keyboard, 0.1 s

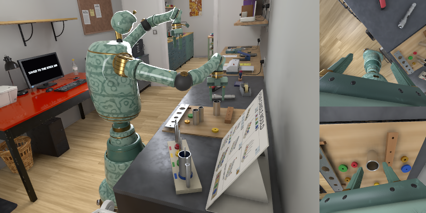R 291 456 1154, -4 98 -18, 98 0 -18, 56. L 108 201 1543, 0 100 0, 24 0 -97, 110. Base. Camera 569, -3 38 92, 100 8 0

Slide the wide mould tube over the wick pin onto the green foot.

R> f7
